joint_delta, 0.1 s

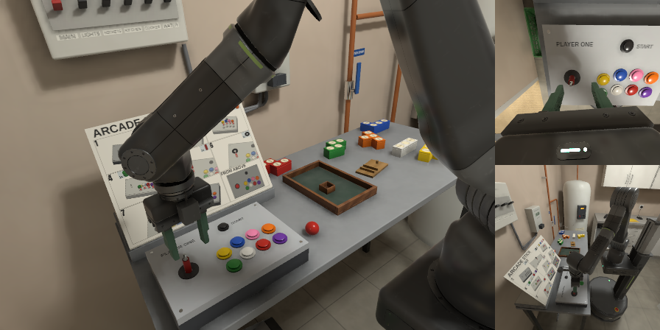R joints -52 41 86 0 52 47, 418 360 922, 0 0 -100, 9 -100 0, 54. Torso joints 468. Base. Camera -24 470 1305, 77 -45 -46, -54 -84 -9

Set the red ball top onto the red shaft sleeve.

R532467564500470379500 B500500500
